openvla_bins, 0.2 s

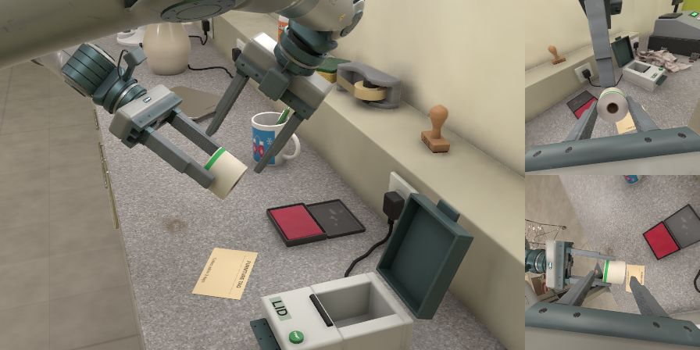R -38 -45 889, -48 67 57, 79 61 -4, 82. L -74 -11 925, 79 61 -4, -37 44 -82, 64. Camera 575, -1 -89 -46

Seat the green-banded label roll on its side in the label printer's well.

124 135 135 130 130 129 164 128 128 128 128 128 128 120
